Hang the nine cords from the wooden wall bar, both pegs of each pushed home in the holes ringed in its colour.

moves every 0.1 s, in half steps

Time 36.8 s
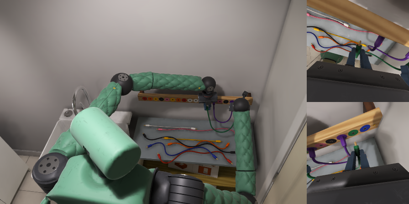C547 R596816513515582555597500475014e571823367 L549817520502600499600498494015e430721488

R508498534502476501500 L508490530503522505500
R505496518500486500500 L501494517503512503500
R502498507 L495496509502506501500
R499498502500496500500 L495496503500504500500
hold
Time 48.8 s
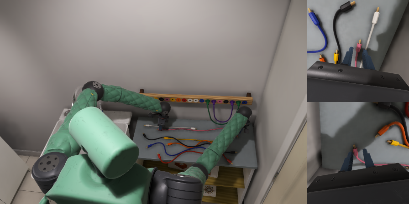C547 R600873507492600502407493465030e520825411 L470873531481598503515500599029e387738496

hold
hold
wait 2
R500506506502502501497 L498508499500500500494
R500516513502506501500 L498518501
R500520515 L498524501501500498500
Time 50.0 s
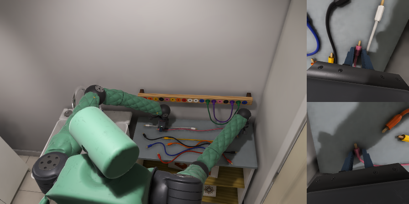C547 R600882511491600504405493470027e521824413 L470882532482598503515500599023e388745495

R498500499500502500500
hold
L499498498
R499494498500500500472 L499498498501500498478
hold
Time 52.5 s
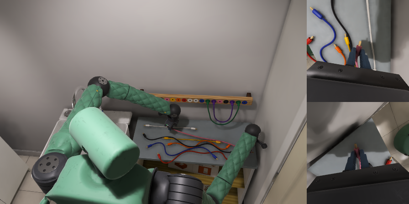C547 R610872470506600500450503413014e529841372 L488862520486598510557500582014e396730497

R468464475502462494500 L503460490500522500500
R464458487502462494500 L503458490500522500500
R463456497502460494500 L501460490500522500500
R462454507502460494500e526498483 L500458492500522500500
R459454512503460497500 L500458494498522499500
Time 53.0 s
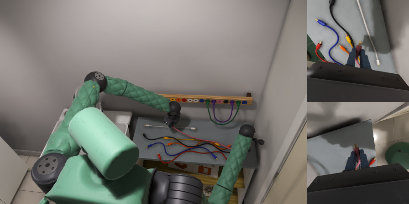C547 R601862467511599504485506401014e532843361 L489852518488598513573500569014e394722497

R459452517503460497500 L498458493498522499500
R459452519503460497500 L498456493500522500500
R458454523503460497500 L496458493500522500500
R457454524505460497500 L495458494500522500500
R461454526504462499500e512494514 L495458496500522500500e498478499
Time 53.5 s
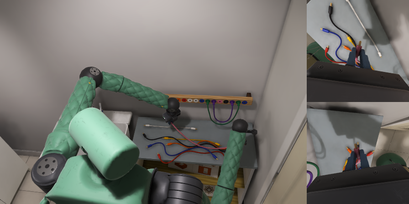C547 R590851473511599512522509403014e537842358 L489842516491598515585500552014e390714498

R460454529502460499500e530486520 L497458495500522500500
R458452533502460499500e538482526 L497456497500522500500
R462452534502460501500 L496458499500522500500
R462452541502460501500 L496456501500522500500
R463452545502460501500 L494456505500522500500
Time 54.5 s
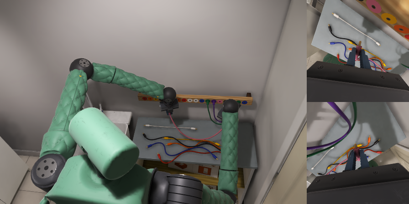C547 R573829496499599516581510442014e552831376 L489821520498598517599500514014e382700498

R481464561494462500500e547446571 L494472534500522500500
R484466564492462500500e573428568 L493478538500522500500
R489466564490462499500e587412571 L492484539501522498500
R493470558487464500500e581408571 L491490537501522498500
R494470553485468500500e567406575 L486494531502522501500
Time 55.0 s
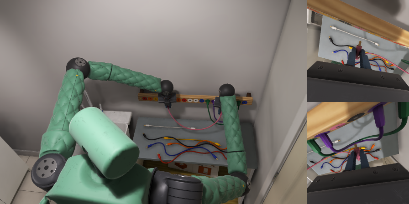C547 R570822513495600506596506473014e570814391 L487817531501599517600500494014e378699498

R493470542482478497500e551410574 L485496523502516501500
R494472527483488495500e532426566 L483496514500510500500
R495478515487494494500e518444550 L486496506
R495486509e508464534 L491496501500502500500
R498492501498500499500e501480523
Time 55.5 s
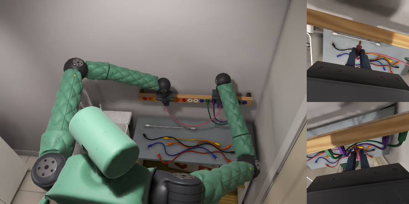C547 R569817521499600493599500484014e580797402 L485817535503598517599500485014e375699498

hold
hold
hold
hold
R496496499 L496496499
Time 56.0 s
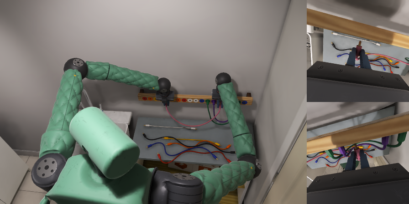C547 R569817521499600493599500484014e580797403 L485817535502598517599500485014e375699498

R496496499 L496496499
R496496499 L496496499
R496496499
hold
hold
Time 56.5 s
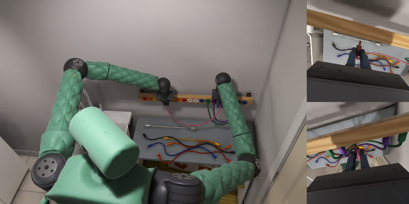C547 R569817521499600493599500484014e580797403 L484817535503598517599500485014e375699498

hold
hold
hold
R500496506e497484522 L498496506500502500500
R502496515500498500500e502474528 L500498515
R504494522e507464531 L501498523
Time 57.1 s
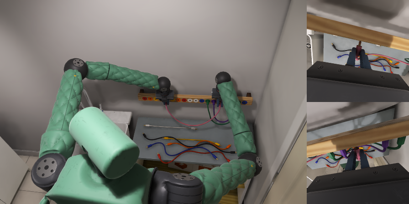C547 R569817523499600493599500485014e581795404 L485817537503599517599500484014e375700498

R503496526e508460534 L501498525
R503496526502500499500e507462533 L500496527
R501496525e501468532 L500496527502500499500
Re501476523 L499498518
Re502482515
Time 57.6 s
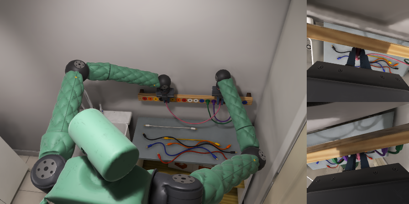C547 R570817527499600492599500485014e585787408 L485817541503599516599500484014e377702498

R500496508e505482510 L499498510
R498496506e508482507 L498498508
R499498504e509484505 L499498504
R498498501e507486504 L498498501
R498498499e503490505 L496498499502500499500
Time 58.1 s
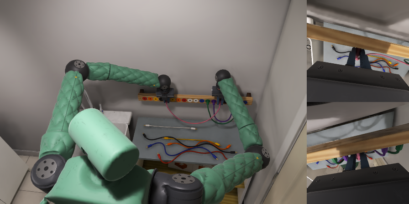C547 R570817527499600492599500485014e589783408 L485817541503599516599500484014e377702498

R497498497502500499514 L497498497502500499514
hold
R497496497
R497492495502500501500 L496494493500500500500
hold
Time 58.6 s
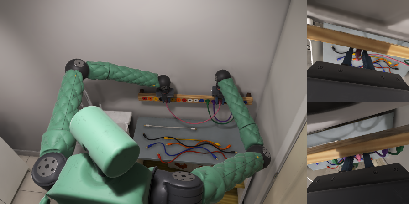C547 R570817527499600493599500485028e590782406 L485817541503599517599500484028e376701498

hold
hold
hold
R496498499
L498498499
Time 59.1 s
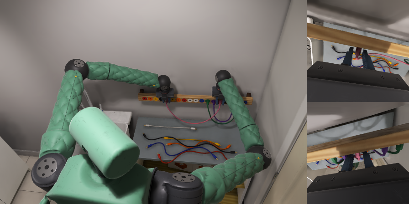C547 R570817527499600493599500485028e590782406 L485817541503599517599500484028e376701498

hold
hold
L499496496
hold
hold
hold
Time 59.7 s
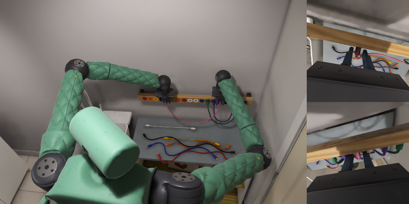C547 R570817527499600493599500485028e590783406 L486817540503599517599500484028e376701498

R496492486502508499500 L495490488500492500500
R495486469504516499500e512498487 L491484474500484500500
R490482451507524498500e520502469 L484476455502476499500
R481480438509530499500 L478476443502470499500
R465490424509536497500e523512446 L468484434502468499500e497482497
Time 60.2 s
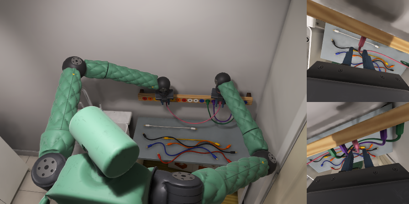C547 R568814520500600497596499473028e594783399 L482813533501598518600499500028e374696497

R498498501500500500500 L507502512500508500500e518526503
hold
hold
R496498501
hold
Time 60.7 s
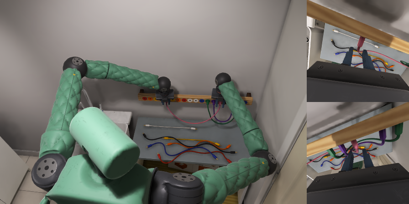C547 R569814520500600497596500473028e594783399 L484814534501598518600499497028e375697498

R492496498500502500500 L496496493
R480490502502510501500 L491498481500492500500
R461486505504516499500e486496525 L482502469500482500500
R441486501507524496500e483502522 L471508460502476499500
R428490488510530495500 L462516453502472499500
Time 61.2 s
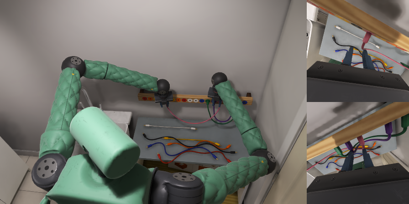C547 R562813521500600500593500463028e593783401 L481815529500598519600499507028e373696497

R418498467510532495500 L457528456502470499500
R419506444510532495503e494528479 L455538463502470501503
R429516426508532494500e502526465 L455544476502472501500
R437530420508532494500 L457548485502472501500
R439550433508532494500 L457550495502470501500
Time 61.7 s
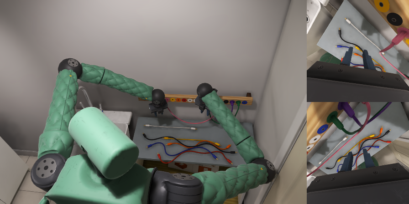C547 R543816507507599508578499437031e592791392 L470825521495598520594498533031e369700498

R441570448506532494500 L458554500502470501500
R447580461506532494500 L460552507502472501500e476578503
R454590465507532492500 L459556510502472501500e474584503
R461592469507532492500e478528491 L459554512502470499500e487566500
R466596473505530491500e460554488 L466552515502472499500e502550501
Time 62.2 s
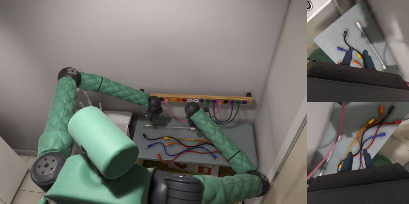C547 R530838496517598510556499417031e586803383 L460841523489597519582498557031e362714498

R474596482505532491500e445562489 L466550515502472501500
R474602490505532491500 L466552515502470501500
R479594513505532489500 L464552520502470501500
R484588533504530489500 L466556521502472501500
R490576560504532489500 L468554524502470501500
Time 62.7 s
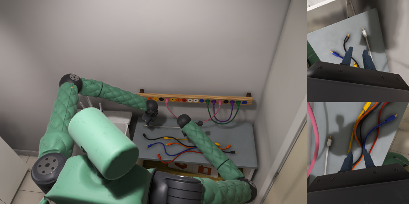C547 R525864497528596508530499404031e571817383 L451855528484597517564497577031e361725497

R497556579503532490500e426512578 L470554524502470501500
R503532585503532490500e431500588 L474552530502472501500
R510514578503532490500e434494586 L479548529502472501500
R511502568501530490500e436490581 L485540529502472501500
R510494557501528490500e444484575 L492532527503474503500
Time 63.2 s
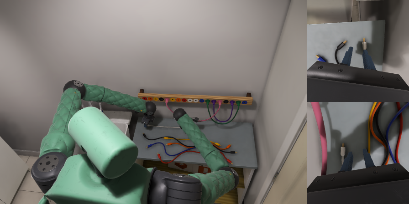C547 R526874517538593499500499400031e555818401 L445869536479597513542497591031e363735496

R505490539502520492500 L496520520501480502500
R505488525501512496500 L499508510502488501500
R502490513501506498500 L500500506502494501500
R500492506
L501498498
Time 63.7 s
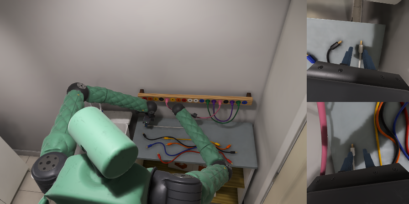C547 R527873524541591495489499401031e550816408 L445873540476596511532497595031e366739496

hold
hold
hold
hold
hold
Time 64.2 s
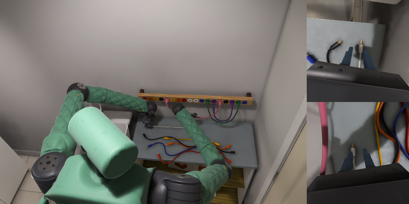C547 R527872524541591495490499401031e550816408 L445873540476596511532497595031e366739496

R501498498
R502498499
hold
hold
R499496498
hold
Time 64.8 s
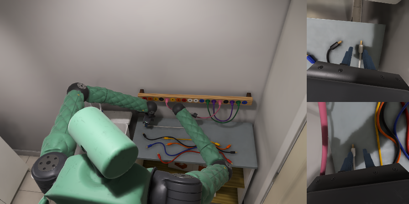C547 R527873524541591495490499401031e550816408 L445873540476596512532497595031e366739496

Re473510506
Re448526499
Re431536493
Re426534494
Re423532497
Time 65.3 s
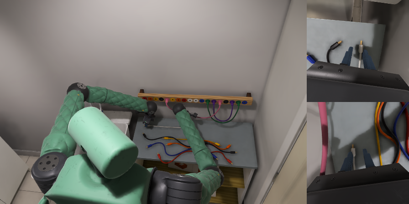C547 R527873524540591495490499401031e539824404 L445873540476596512532497595031e366739496

Re423528499
Re420524501
Re419520505
Re415516505
Re420510509
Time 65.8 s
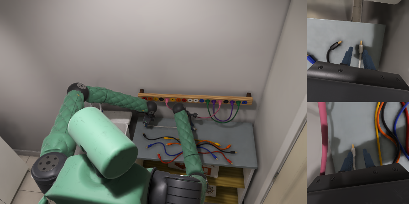C547 R527873524540591495490499401031e519832401 L445873540476596511532497595031e366739496

Re444502512
hold
hold
hold
R506506506 L503506503
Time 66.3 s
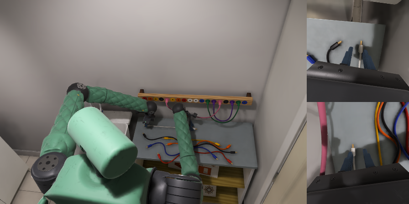C547 R527873525541591495490499401031e512833400 L445873540476596511532497595031e366739496

R508516515502500499500 L505518510500498500500
R507522517 L505524510
R506522514501500498500 L505524510501500498500
R505522512501500498500 L502522507
R501522509501500498500 L501522504
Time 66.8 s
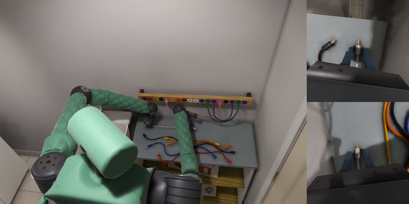C547 R529879529542591496490500401031e512831403 L446879543477597511531497595031e369744495

R501516502 L502516501
R502508501 L502508499
L501500498
hold
R501496498501500498469 L501496498500500500469
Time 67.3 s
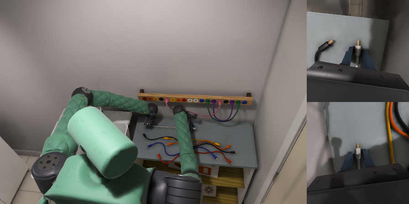C547 R529882529543590496490500401031e512831404 L446882543477597511531496595031e371747495

hold
hold
hold
R497498491500498500500 L497496497
R477494458501490498500 L488484492502508501500
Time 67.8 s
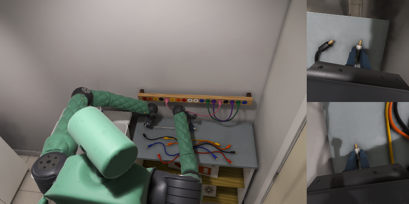C547 R529882529543590496490500400014e512831404 L446882543477597511531496595014e370746495

R459488421502480494500 L479470487502516501500
R458478404502470492500e520542406 L477452478502524499500
R467472404504464495500e535534406 L483444468502530499500e458474502
R475472404502464499500e542528404 L497438455504534499500e453482498
R481476404502464501500e544524405 L515438444502534499500
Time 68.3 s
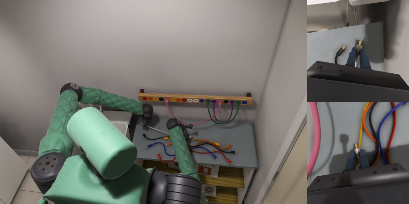C547 R518876504546588512520503402014e518842377 L442869535482596520555493583014e358737495

R491478407504464501500e550516405 L542436450502532499500
R497476413504466501500e555508410 L565436459502532499500
R508460425504466501500e563498425 L581438462502532499500
R519438439503464503500e570490442 L584436465502534499500
R531418461501466504500e575482468 L583438467502534499500
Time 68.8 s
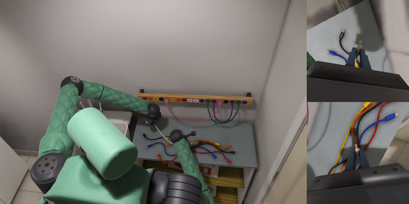C547 R520865485537588529550507413014e534844352 L460853525491596526577490563014e362727497

R537408482501466504500e573476493 L583440469501532498500
R544400501501466502500e576470511 L587438468501532498500
R543402509501466502500e573468520 L586440472501532496500
R547398518503466505500e573464529 L592438474501534496500
R545402522503466505500e569462536 L589440477501532496500
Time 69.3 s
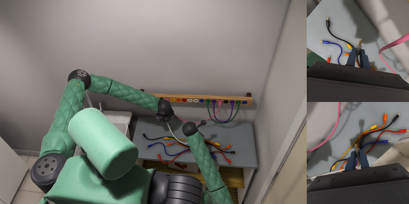C547 R531840487523589540573511433014e554836352 L484837518501596528592488537014e374718499

R545404531501466504500e566458545 L590440479501532496500
R543406536501466504500 L591438484501532496500
R542410548501466504500 L594438495501532498500
R540418560501466504500 L595442504501532498500
R535434571501468504500 L584450519501530496500
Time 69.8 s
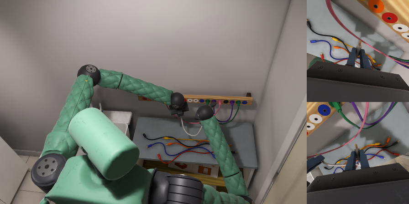C547 R543818500507589545590514459014e569825364 L509823517511596527599486510014e389711498

R528450578499466504500 L573456535501530496500
R516470572499468502500 L556470542499530496500
R507484559501470502500 L539480543499530498500
R499494537501478502500 L524486530501520498500
R496496520502488501500 L515486519501510498500
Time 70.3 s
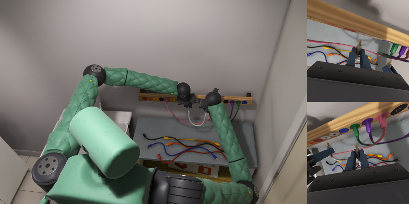C547 R547813515493590544597516482014e574817378 L522817527519595523598484487014e396712497

R496498507500494500500 L509490511500506500500
R496498501 L503492505
L500494500
hold
hold
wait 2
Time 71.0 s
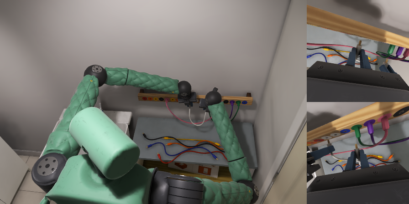C547 R547814516492590544597516484014e574816379 L523817529519596523598484485014e397712497

hold
R496496499
L494496498
R496496499
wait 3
L496498505
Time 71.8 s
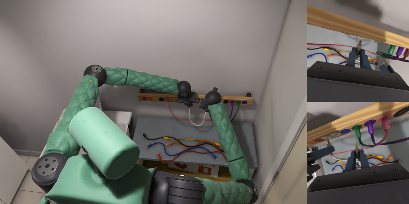C547 R546813516492590544597516484014e574816379 L522817529519596523598484485014e397712497

L497498516
L499498525
L500498527
L499496529502500499500
L499498525504500499500
